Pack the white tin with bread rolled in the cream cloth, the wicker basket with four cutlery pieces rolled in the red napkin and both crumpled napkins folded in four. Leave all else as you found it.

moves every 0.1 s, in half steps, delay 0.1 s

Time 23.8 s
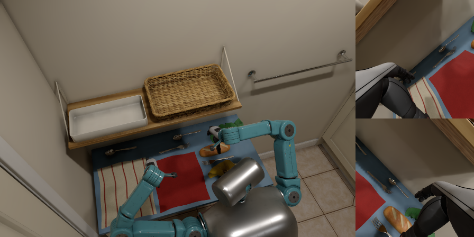C552 R535787432500600500467500594096t515488623i521606624m504606625e611759429 L462790392500600500533500406096t515512623i521394624m504394625e431787327

hold
E501491
E503469
E507437
E510404
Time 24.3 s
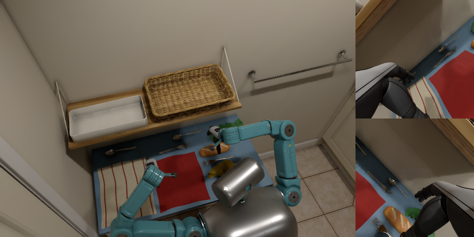C552 R535787432500600500467500594096t515488623i521606624m504606625e611759429 L462790392500600500533500406096t515512623i521394624m504394625e431787327

E513378
E515362
E515358
E514368
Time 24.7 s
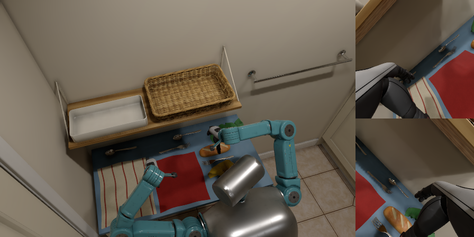C552 R535787432500600500467500594096t515488623i521606624m504606625e611759429 L462790392500600500533500406096t515512623i521394624m504394625e431787327

E512390
E509422
hold
hold
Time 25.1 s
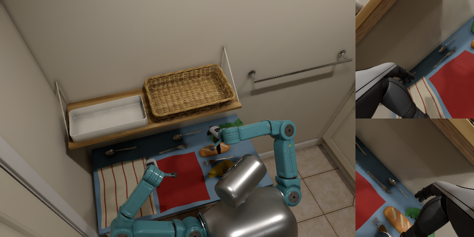C552 R535787432500600500467500594096t515488623i521606624m504606625e611759429 L462790392500600500533500406096t515512623i521394624m504394625e431787327

hold
hold
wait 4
R500502500 L500502500
Re503496500 Le500496494
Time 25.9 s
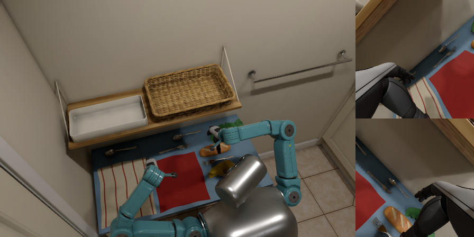C552 R535787432500600500467500594096t515488623i521606624m504606625e611759429 L462790392500600500533500406096t515512623i521394624m504394625e431788327

hold
R500500500e504490499 L500500500e500490489
Re504486499 Le502488484
Re506482497 Le502484482
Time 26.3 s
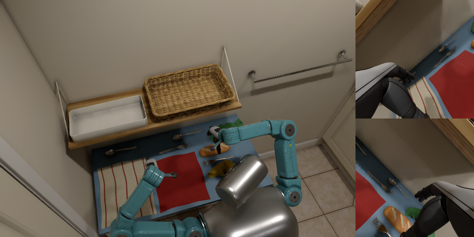C552 R535788433500600500467500594096t515488623i521606624m504606625e612757429 L462790392500600500533500406096t515512623i521394624m504394625e431786324

Re504484499 L500502500e502484482
R499504501e506482497 Le502482479
Re507478496 Le503478477
Re507476496 Le503476477
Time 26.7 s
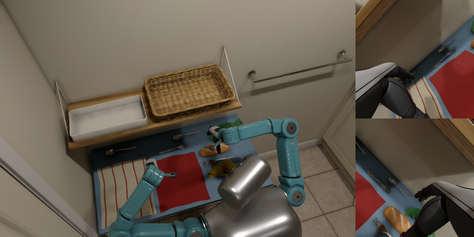C552 R535788433500600500467500594096t515488623i521606624m504606625e613753428 L462791392500600500533500406096t515512623i521394624m504394625e432782320

Re507476496 Le504474476
Re507478496 Le504474476
Re504478496 Le504476479
Re504476496 Le503474480
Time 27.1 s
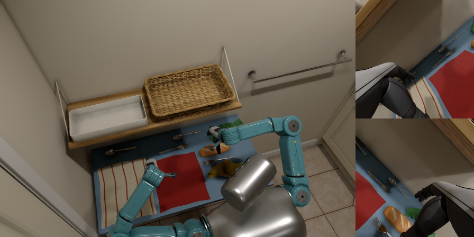C552 R535788432500600500467500594096t515488623i521606624m504606625e614748427 L462791392500600500533500406096t515512623i521394624m504394625e433776315

Re506474494 Le504470479
Re506474494 Le506468477
Re503476494 Le504468479
R500500500e503474494 Le506468480
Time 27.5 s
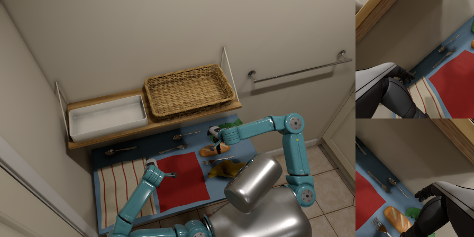C552 R535788433500600500467500594096t515488623i521606624m504606625e615742426 L462791392500600500533500406096t515512623i521394624m504394625e434770311

Re504472493 Le506466480
Re501474493 Le504464482
Re501474493 Le506464483
R500500500e501476493 L500500500e504466484
